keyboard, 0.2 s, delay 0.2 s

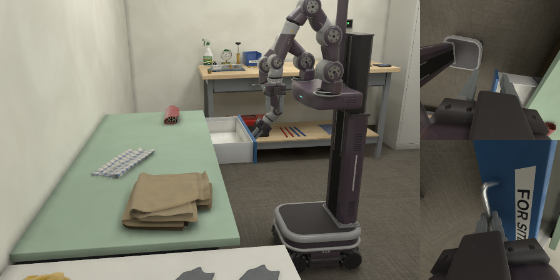R 238 718 2116, -64 77 -4, -77 -64 -7, 12. L 295 441 1716, 1 100 -1, -100 1 -6, 51. Base. Camera 759, -1 32 95, 100 2 0

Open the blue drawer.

R> d7 x6
